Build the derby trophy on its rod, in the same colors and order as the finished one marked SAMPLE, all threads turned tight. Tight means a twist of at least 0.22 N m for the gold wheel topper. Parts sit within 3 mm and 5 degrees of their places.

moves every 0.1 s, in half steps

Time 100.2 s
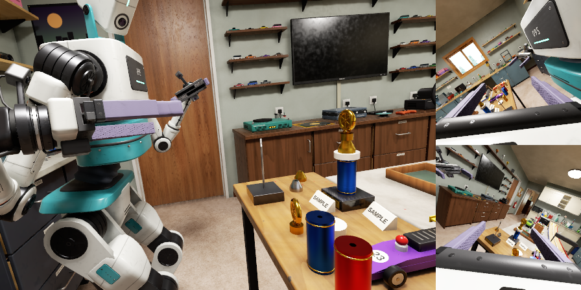C511 R474503361580507559559473424128e379538370 L475487464508507401409540496128e424542534

hold
B500500495
B500500482
B500500465
R499500498 B500500450
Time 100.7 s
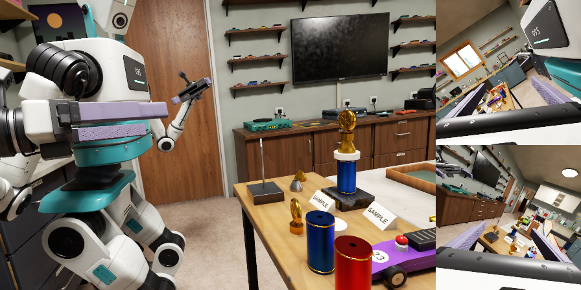C511 R468503356584507553553473419128e375538371 L477487459500507400409540502128e429542533

L499500498 B500500440
R498500499 B500500435
B500500436
B500500442
B500500452
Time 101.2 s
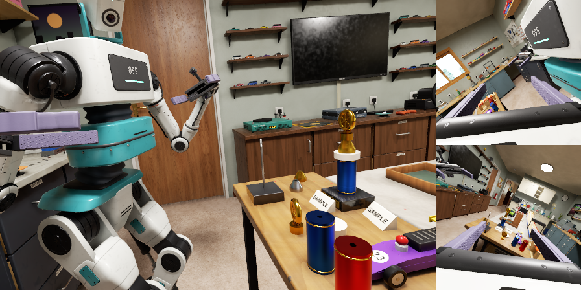C511 R445503342594507532533473409128e359538379 L478487441477507403412540524128e449542524

B500500466
R502500501 B500500483
L501500502
R502500501
hold
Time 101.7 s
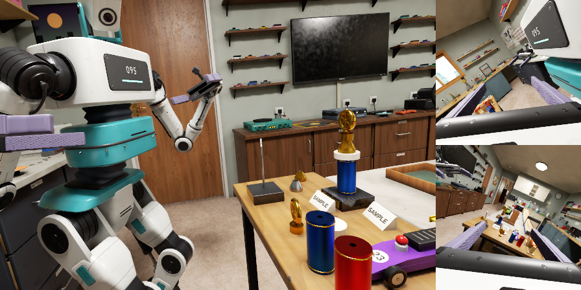C511 R441503341596507528529473408128e355538382 L478487438473507404413540528128e454542521

hold
R509506489483500499460 L506500519
R520514475461500497460 L511500543
R530520462443498496460 L516500562
R538524451430496496500 L518500568
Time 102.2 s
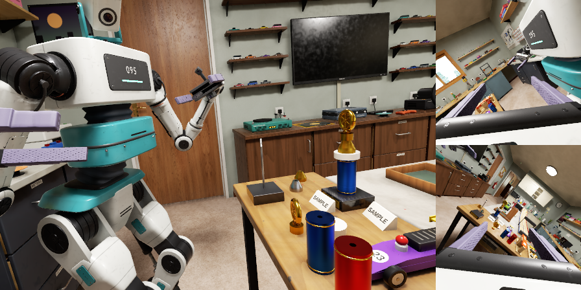C511 R445506336596512526529450418116e358540376 L480487446473507404413540527128e453541525

R541528448426496497460 L514500554
R539528449424494498461 L510500534
R540526451424492498500 L505500517
R544526451425490500500
R547526455425486501500e531498449
